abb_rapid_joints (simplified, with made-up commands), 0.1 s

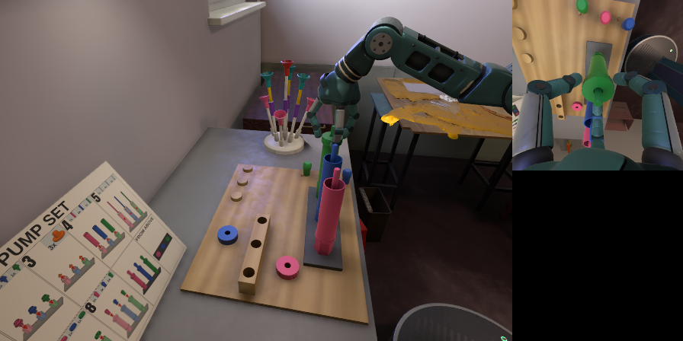R joints -8 27 85 -7 -73 -169, 591 57 223, 0 0 -100, -100 6 0, 55, tips 0 -36 153, 32 18 153, -31 18 153. Torso joints 840. Base. Camera 421 686 549, 44 -70 -56, -85 -53 -2
MoveAbsJ [-7.8,27.4,84.9,-7.4,-72.8,-169.3], v10, fine, tool0;
g_MoveTo 55.4;
Set_thumb [0.0,-35.8,152.8];
Set_index [31.5,18.2,152.6];
Set_middle [-30.9,17.9,152.8];
Set_torso [839.8];
Set_base [0.0,0.0,0.0];

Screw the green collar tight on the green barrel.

MoveAbsJ [-8.3,27.5,84.6,-9.5,-73.0,-166.2], v100, fine, tool0;
g_MoveTo 44.4;
Set_thumb [0.0,-29.9,152.8];
Set_index [26.6,15.2,152.6];
Set_middle [-25.9,14.9,152.8];
